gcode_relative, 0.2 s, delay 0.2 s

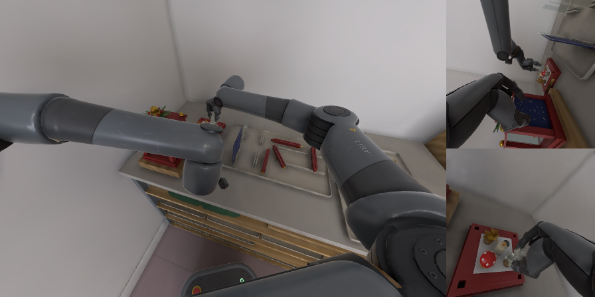R 766 -84 78, 3 4 -100, 89 46 5, 9, tips 17 27 124, 25 62 125, 6 44 65, -13 42 58. L 497 33 163, 56 50 -66, -82 45 -35, 17, tips 17 -23 124, 25 -69 125, 6 -44 75, -13 -40 67. Base. Camera 129 -15 517, 68 -13 -72, -18 -98 0

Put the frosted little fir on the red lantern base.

T1 G91 G1 X0.0 Y0.0 Z0.0 A0.0 B0.0 C0.0 S18.4
T1 M100 (thumb) 0.0 -5.5 0.0
T1 M100 (index) 1.2 6.7 -0.1
T1 M100 (middle) 0.0 0.0 4.1
T1 M100 (ring) -0.1 -1.0 3.1
T2 G91 G1 X0.0 Y0.0 Z0.0 A0.0 B0.0 C0.0 S16.6
